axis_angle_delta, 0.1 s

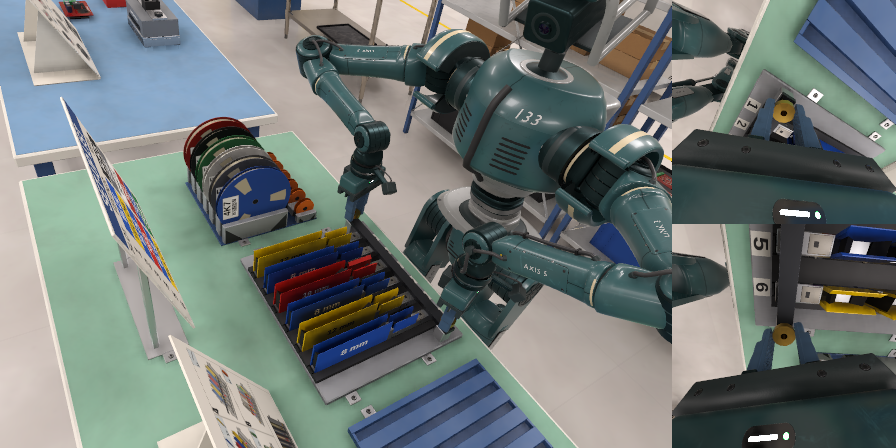R 286 -157 57, 0 0 -100, 96 29 0, 29. L 287 188 57, 0 1 -100, 94 35 0, 27. Base. Camera 872 507 783, -47 -59 -66, -84 52 14

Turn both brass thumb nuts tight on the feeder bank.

right position: 0.0 0.0 0.0; gripper: 4.4
left position: 0.1 -0.1 0.1; rotation: 0.47 -0.83 0.31 0.5; gripper: 3.8
base: 0.0 0.0 0.0
